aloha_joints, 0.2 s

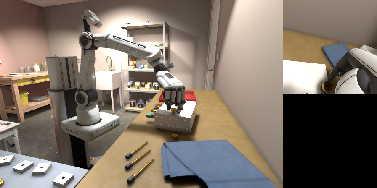R joints -13 4 104 -44 52 41, 646 77 118, 0 1 -100, 91 -40 -1, 25, tips 21 34 176, 21 100 178, 9 62 105, -14 58 94, -31 55 85. Torso joints 375. Base. Camera 931 -649 385, -54 81 -24, 84 55 -2
[-0.233, 0.076, 1.822, -0.768, 0.905, 0.708, 0.19, 0.021, 0.034, 0.176, 0.021, 0.100, 0.178, 0.009, 0.062, 0.105, -0.014, 0.058, 0.094, -0.031, 0.055, 0.085, 0.375, 0.000, 0.000, 0.000]

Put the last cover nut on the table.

[-0.308, 0.155, 1.727, -0.987, 1.188, 1.010, 0.19, 0.021, 0.034, 0.176, 0.021, 0.099, 0.178, 0.009, 0.062, 0.105, -0.014, 0.058, 0.094, -0.030, 0.055, 0.085, 0.375, 0.000, 0.000, 0.000]
